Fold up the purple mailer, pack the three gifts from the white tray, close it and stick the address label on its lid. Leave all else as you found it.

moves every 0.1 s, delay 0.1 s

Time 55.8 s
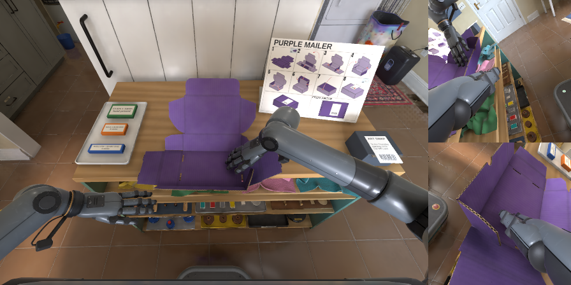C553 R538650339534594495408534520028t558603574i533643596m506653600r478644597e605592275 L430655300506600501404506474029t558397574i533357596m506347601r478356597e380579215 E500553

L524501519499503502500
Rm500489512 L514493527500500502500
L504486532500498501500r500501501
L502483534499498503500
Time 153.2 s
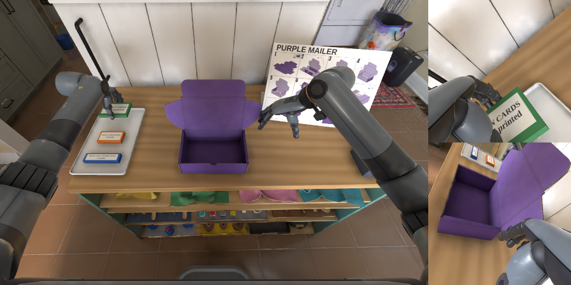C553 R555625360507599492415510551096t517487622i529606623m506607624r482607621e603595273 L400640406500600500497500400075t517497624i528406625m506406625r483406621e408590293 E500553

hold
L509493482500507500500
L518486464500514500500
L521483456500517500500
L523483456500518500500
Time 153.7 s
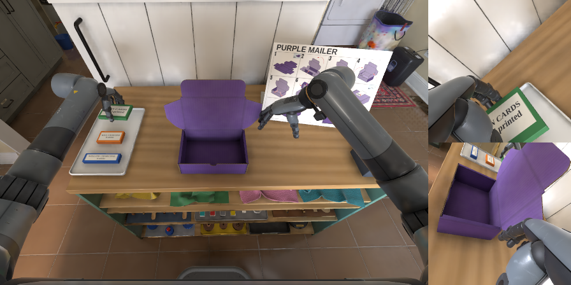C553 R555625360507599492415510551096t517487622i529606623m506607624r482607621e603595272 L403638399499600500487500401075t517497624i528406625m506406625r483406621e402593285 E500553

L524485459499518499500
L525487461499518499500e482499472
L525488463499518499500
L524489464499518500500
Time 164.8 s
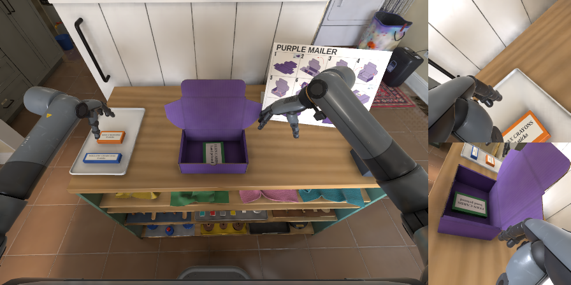C553 R555625360507599492415510551096t517487622i529606623m506607624r482607621e603595273 L399635379500600500491500400092t516508623i528400626m506399625r482398621e392597266 E500553

L500513500500497500500t500494501i500501499m500501500r500503500
L501513500500497500500t500500499i500497499m500503500r500503500
L501514500500497500500t500498499i500501499
L500517500t500499499i500502499m500505500
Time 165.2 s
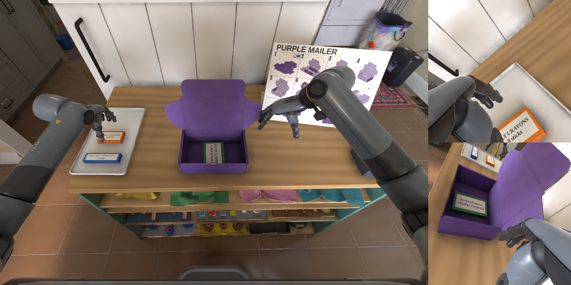C553 R555625360507599492415510551096t517487622i529606623m506607624r482607621e603595273 L400641379500600500495500400082t517502625i528404625m506403624r483405621e394599265 E500553

L500520500t500497500i500503500m500503500
L500518500t500497500i500504500
L500513500t500493501m500502500
L500509500t500499500i500501500m500501500
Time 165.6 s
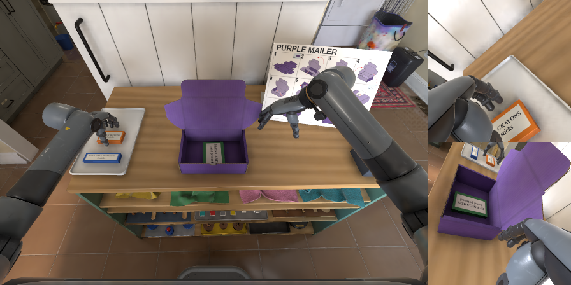C553 R555625360507599492415510551096t517487622i529606623m506607624r482607621e603595273 L400649379500600500497500400076t517499624i528406625m506408625r483408621e396601265 E500553

L500505500t500497500i500501500m500501500
L500502500t500502499m500499500
hold
hold
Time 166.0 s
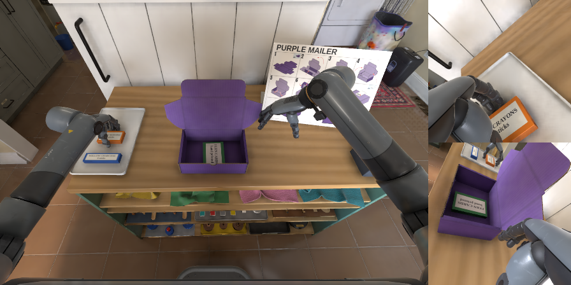C553 R555625360507599492415510551096t517487622i529606623m506607624r482607621e603595273 L399652379500600500497500400071t517496624i528408625m506409625r483408621e396602265 E500553

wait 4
Lt500496500i500502500m500503500r500503500
Lt500490500i499507500m500508500r501509500
Lt500486500i499511500m500512500r501512500
Li499511500m500512500r501512500
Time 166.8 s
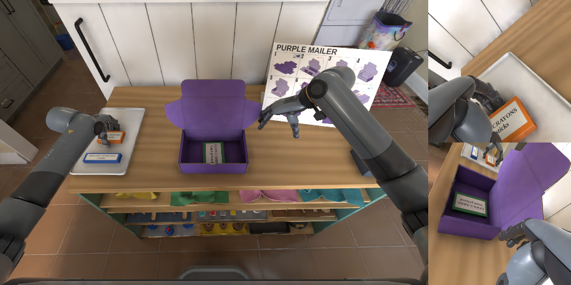C553 R555625360507599492415510551096t517487622i529606623m506607624r482607621e603595273 L399652379500600500497500400067t517495623i527411625m506411625r484411621e396602265 E500553

Lt500496500i500504500m500505500r500505500
Lt500501500i500500499m500499500r500504500
Lt500493500i500502500m500500499r500501500
Lt501486498i500506499m500503499
L500499500t501482498i499509499m500505499r500502500
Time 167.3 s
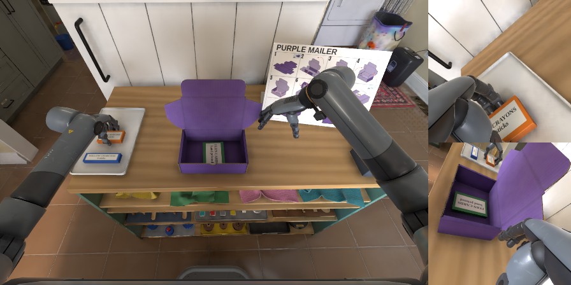C553 R555625360507599492415510551096t517487622i529606623m506607624r482607621e603595273 L399652379500600500497500400052t517488624i527419625m506419624r484420621e396602265 E500553

L500494500t501484498r500503500
L500487500t500483498i499511499m500507499
L500476500
L500469500r500504499
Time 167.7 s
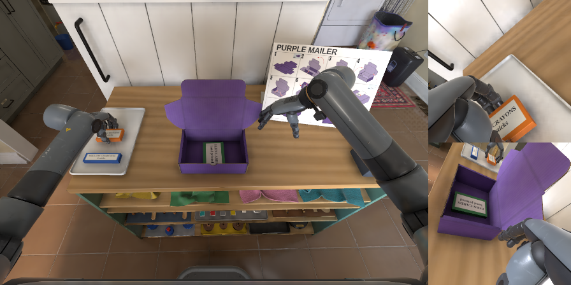C553 R555625360507599492415510551096t517487622i529606623m506607624r482607621e603595273 L399648379500600500497500400050t517486623i527420624m506420624r484420621e396602265 E500553

L500477500
hold
L500499500500499500500
L500500500
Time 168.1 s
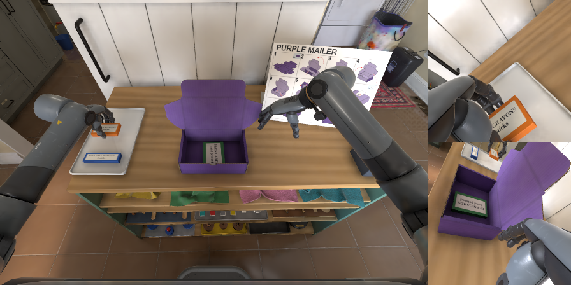C553 R555625360507599492415510551096t517487622i529606623m506607624r482607621e603595273 L399640379500600500497500400050t517487624i527420624m506420624r485421621e394599265 E500553

hold
hold
hold
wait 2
L517488490
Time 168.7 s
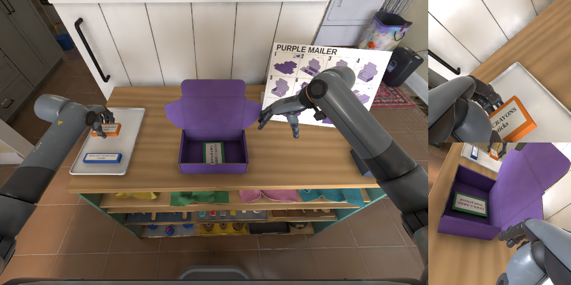C553 R555625360507599492415510551096t517487622i529606623m506607624r482607621e603595273 L399640379500600500498500400050t517487624i527420624m506420624r485421621e394600265 E500553

L533476481
L540472477t502482497i499509499r500503500
L543475477
L545482478
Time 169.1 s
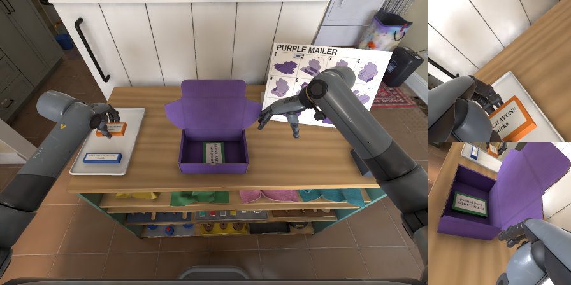C553 R555625360507599492415510551096t517487622i529606623m506607624r482607621e603595273 L411633372500600501498500400050t517487624i527420624m506420624r485421621e393601261 E500553

L546488479
L548494479
L549498479
L550500480
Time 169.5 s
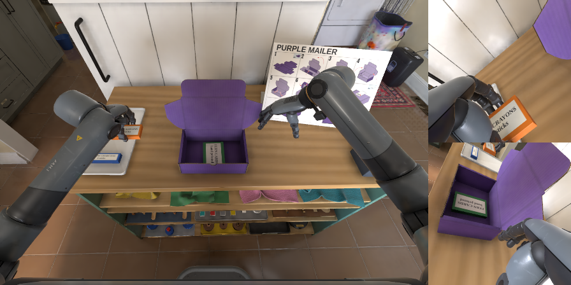C553 R555625360508599492415510551096t517487622i529606623m506607624r482607621e603595273 L431627362500600500498500400050t517487623i527420624m506420624r485421621e396605258 E500553

L550500481
L550500484
L551500488
L552500492
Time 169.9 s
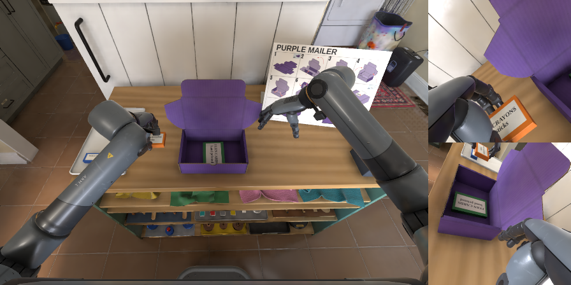C553 R555625360508599492415510551096t517487622i529606623m506607624r482607621e603595273 L452627354500600500498500400050t517487623i527420624m506420624r485421621e403610259 E500553

L552501496
L552502500
L553504503
L552505506
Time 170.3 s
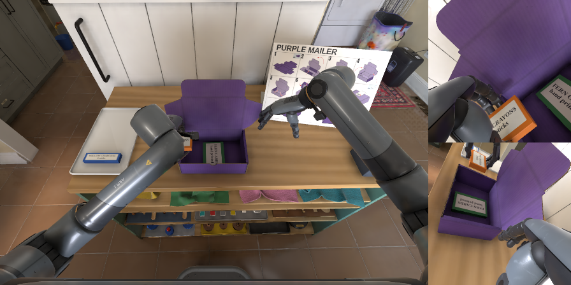C553 R555625360508599492415510551096t517487622i529606623m506607624r482607621e603595273 L475627351500600500498500400050t517487623i527420624m506420624r485421621e415613268 E500553

L550506508
L542506508
L532504507
L517502504
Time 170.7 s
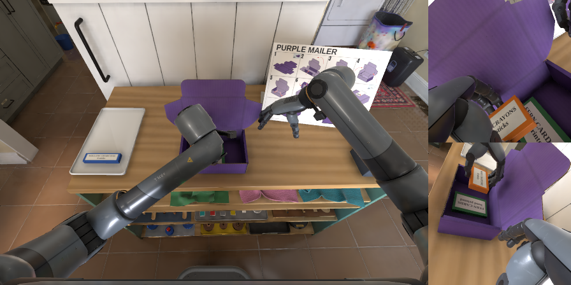C553 R555625360508599492415510551096t517487622i529606623m506607624r482607621e603595273 L496630354499600500498500400050t517487623i527420624m506420624r485421621e429614277 E500553

Le501498503
hold
L499499500
hold
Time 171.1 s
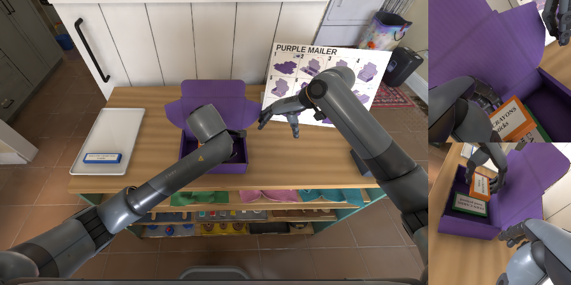C553 R555625360507599492415510551096t517487622i529606623m506607624r482607621e603595273 L501631355499600500498500400050t517487623i527420624m506420624r485421621e432613279 E500553

hold
hold
hold
hold
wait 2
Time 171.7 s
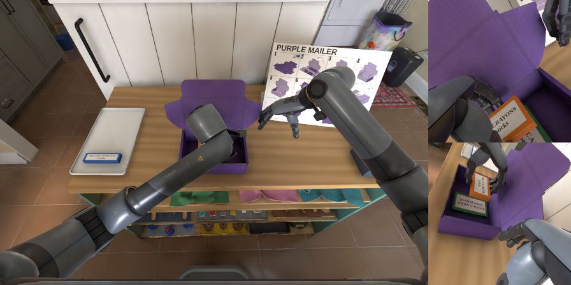C553 R555625360507599492415510551096t517487622i529606623m506607624r482607621e603595273 L501631355500600500497500400050t517487623i527420624m506420624r485421621e432613279 E500553

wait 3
L501509500
L503519501500499500500
L503525501
L502527500
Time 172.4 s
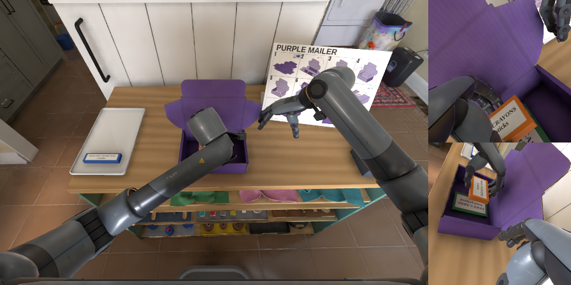C553 R555625360507599492415510551096t517487622i529606623m506607624r482607621e603595273 L502635355500600500498500400050t517487623i527420624m506420624r485421621e432614278 E500553

L501523500
L500518500
L500513500
L500509500
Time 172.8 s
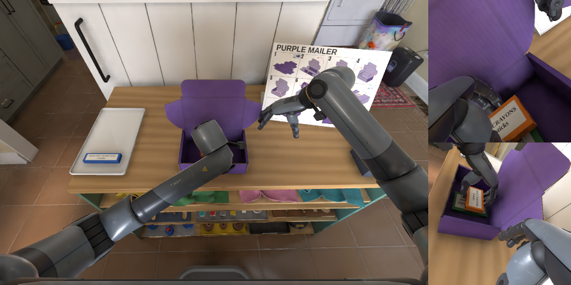C553 R555625360507599492415510551096t517487622i529606623m506607624r482607621e603595273 L502645355500600500498500400050t517487623i527420624m506420624r485421621e432615275 E500553

L500504500
hold
hold
hold
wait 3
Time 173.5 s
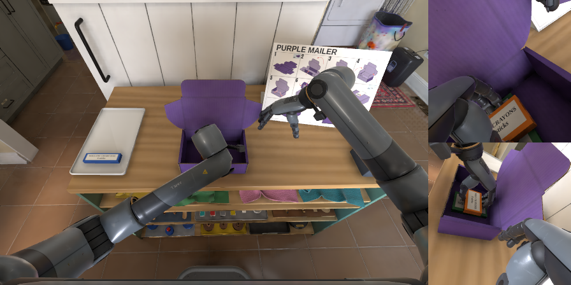C553 R555625360507599492415510551096t517487622i529606623m506607624r482607621e603595273 L502647355500600500498500400050t517487623i527420624m506420624r485421621e432616275 E500553

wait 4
Lt500486499i500507500m500504500r500502500
Lt500495500i500502500m500501500r500501500
Lt500501500i500499500m500499500r500499500
Lt500501500r500499500
Lt500502500i500498500m500498500r500498500
Lt500502500i500498500m500497500r500497500
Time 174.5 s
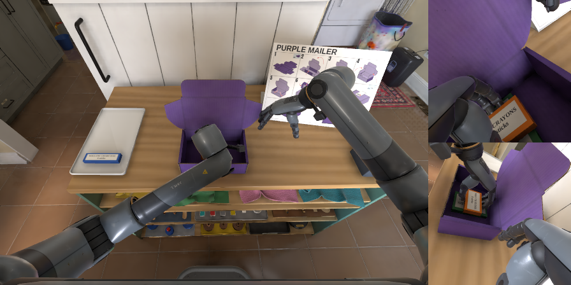C553 R555625360507599492415510551096t517487622i529606623m506607624r482607621e603595273 L502647355500600500498500400054t517489624i527418625m506419624r484420621e432616275 E500553

Lt500505500i500495500m500495500r499494500
Lt500504500i500496500
hold
hold
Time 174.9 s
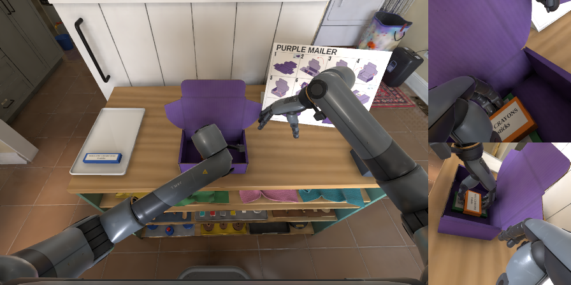C553 R555625360507599492415510551096t517487622i529606623m506607624r482607621e603595273 L502647355500600500498500400063t517493624i527414625m506414624r484414621e432616275 E500553

L499497500t500499500
L498480500e498497506
L496463499e497495509
L487461497e492495505
L474467495
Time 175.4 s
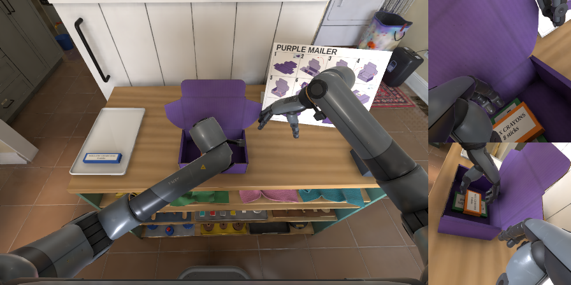C553 R555625360507599492415510551096t517487622i529606623m506607624r482607621e603595273 L501639355500600500498500400062t517492624i527414625m506414624r484414621e431614277 E500553

L464477495t500501500
L457487496
L454493497
L454495497
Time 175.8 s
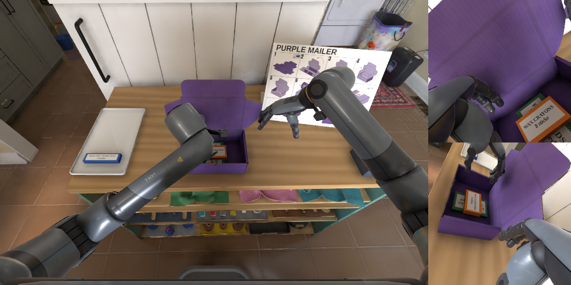C553 R555625360507599492415510551096t517487622i529606623m506607624r482607621e603595273 L487628354500600500498500400062t517493624i527414625m506414624r484414621e422614274 E500553

L454497497
L454498497e472494479
L454501497e473493479
L454504499e476493478
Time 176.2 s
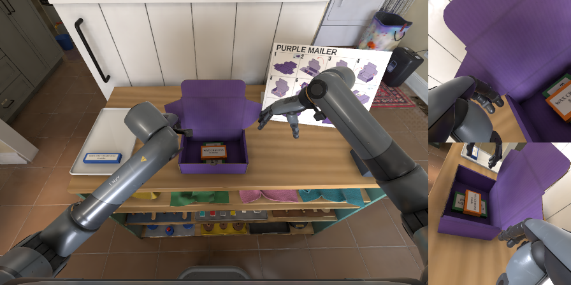C553 R555625360507599492415510551096t517487622i529606623m506607624r482607621e603595273 L466627353500600500498500400063t517493624i527414625m506414624r484414621e410612265 E500553

L455505500500499500500
L455505500
L455505499
L455505499
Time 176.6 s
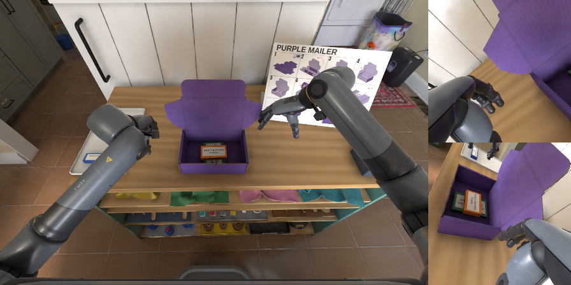C553 R555625360507599492415510551096t517487622i529606623m506607624r482607621e603595273 L446629353500600500499500400063t517493624i527414625m506414624r484414621e401609255 E500553

L454505499
L454505499
L455505499
L455505500500499501500
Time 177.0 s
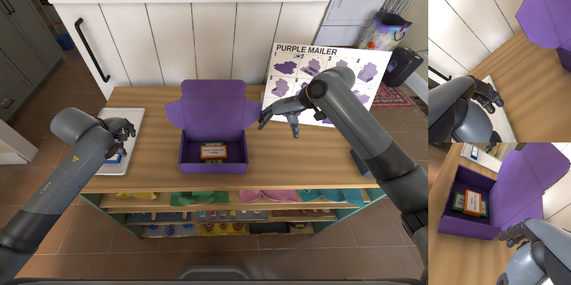C553 R555625360507599492415510551096t517487622i529606623m506607624r482607621e603595273 L426631353500600500499500400063t517493624i527414625m506414624r484414621e394605247 E500553

L455505500
L456505499500499500500
L464504499
L475502500
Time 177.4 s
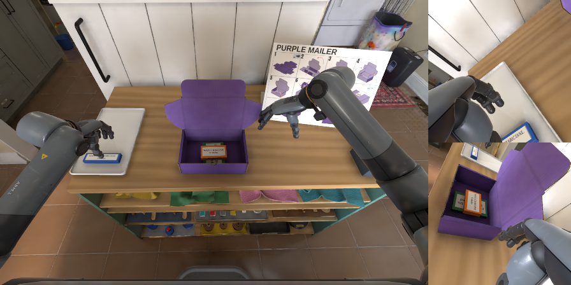C553 R555625360507599492415510551096t517487622i529606623m506607624r482607621e603595273 L406633353500600500500500400063t517493624i527414625m506414624r484414621e390601242 E500553

L487501500
hold
hold
hold
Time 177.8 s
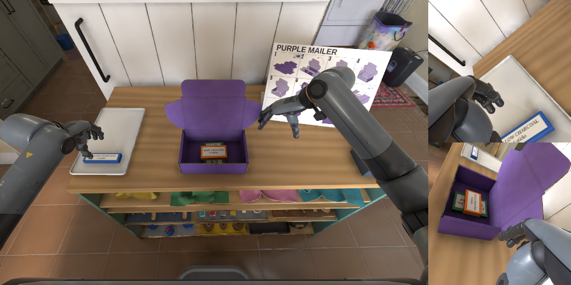C553 R555625360507599492415510551096t517487622i529606623m506607624r482607621e603595273 L399634353500600500500500400063t517493624i527414625m506414624r484414621e388600241 E500553

hold
hold
hold
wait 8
L499506500t500497500i500503500m500503500r500503500
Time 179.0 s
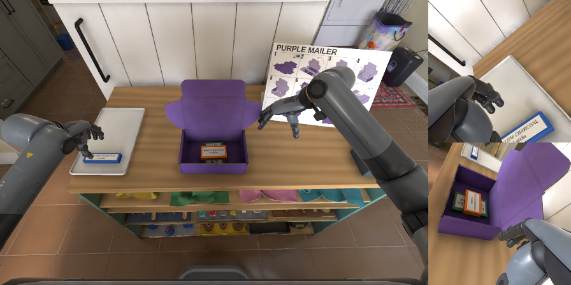C553 R555625360507599492415510551096t517487622i529606623m506607624r482607621e603595273 L399634353500600500500500400063t517493624i527414625m506414624r484414621e388600241 E500553

L499511500500501500500t500496500m500501500
L499514500t500498500i500502500m500502500r500502500
L499514501500501500500t500496500i500502500m500501500r500501500
L499513501t500490500i500506500m500504500
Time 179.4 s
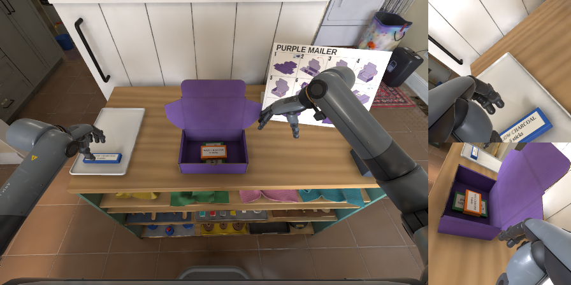C553 R555625360507599492415510551096t517487622i529606623m506607624r482607621e603595273 L399639354500600500499500400058t517490624i527416625m506416624r484416621e389600240 E500553

L499513501500501500500t500498500i500502500m500501500
L499517500500501500500t500502500i500499500
L499520500
L500519499
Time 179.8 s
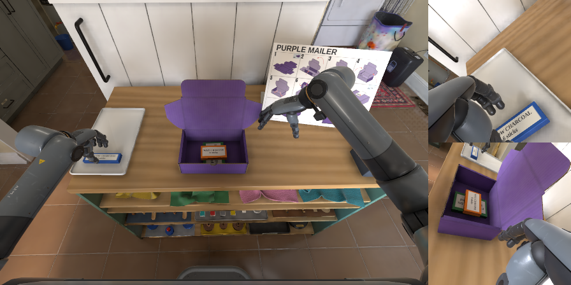C553 R555625360507599492415510551096t517487622i529606623m506607624r482607621e603595273 L398646354500600500498500400053t517487624i527418625m506417624r484416621e390602240 E500553

L500514500
L500508500
L500504500
hold
